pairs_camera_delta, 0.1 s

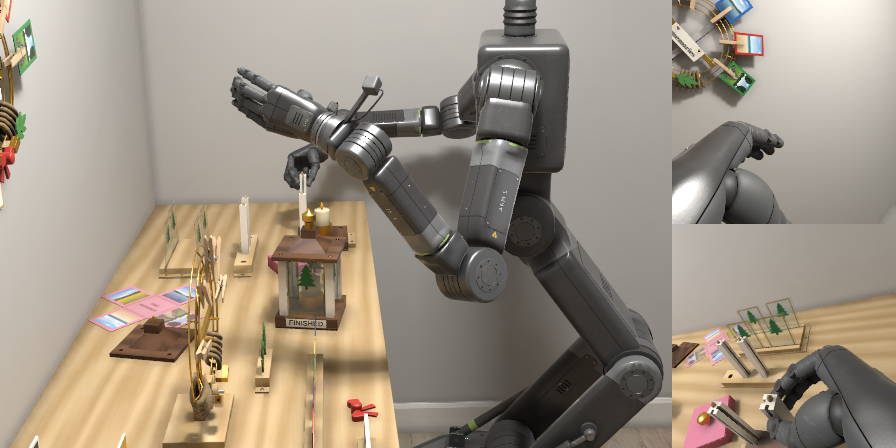R -84 -104 2231, 1 79 -61, -100 7 7, 11, tips 15 32 124, 25 57 125, 6 59 125, -10 43 56, -22 41 51. L -109 -238 1533, -36 -45 82, 85 20 49, 96, tips 15 12 123, 21 -106 124, 4 -106 125, -13 -107 122, -28 -104 102. Base. Camera 752, -2 -95 -32

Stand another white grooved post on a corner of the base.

R: position x=+0 y=+1 z=+0 rotation rx=+0.0 ry=+0.3 rz=-0.1 grip=-11 thumb thumb_x=+1 thumb_y=+17 thumb_z=-5 index index_x=-2 index_y=-9 index_z=-3 middle middle_x=+0 middle_y=-7 middle_z=-3 ring ring_x=+0 ring_y=-1 ring_z=+0 little little_x=+1 little_y=-1 little_z=+1 | L: position x=+0 y=+0 z=+0
